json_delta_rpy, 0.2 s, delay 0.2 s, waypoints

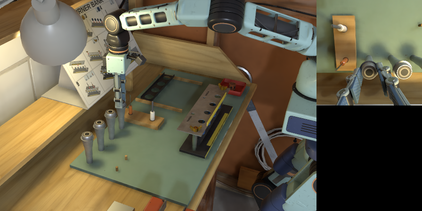R 640 185 131, 0 0 -100, -25 97 0, 33. Base. Camera 55 1199 835, 34 -78 -53, -91 -41 2

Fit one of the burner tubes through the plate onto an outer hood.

{"arm": {"position": {"x": -0.9, "y": -0.6, "z": 31.7}, "rotation": {"roll": -0.1, "pitch": 0.0, "yaw": 0.0}, "grip": 0.00}, "base": {"forward": 0.3, "left": -0.3, "turn_left": 0.0}}
